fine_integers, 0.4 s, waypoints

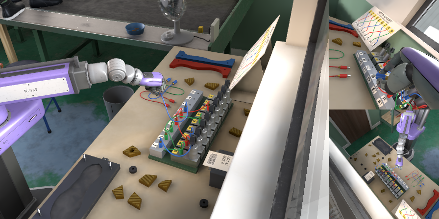R 583 398 160, 16 27 -95, 75 59 29, 0, tips 15 35 122, 16 59 122, 7 33 73, -8 29 66, -17 31 58. Base. Camera 1101 -645 962, -34 71 -61, 92 40 -4
58338,39839,15950,13204,27802,4886,0,1496,3483,12212,1619,5911,12168,686,3288,7266,-799,2908,6593,-1706,3074,5839,0,0,0

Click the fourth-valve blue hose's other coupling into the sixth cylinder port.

62912,38023,17502,8217,26428,2067,0,1700,4865,11716,1815,4736,11822,685,3290,7148,-797,2908,6343,-1603,3073,5842,-10,0,0
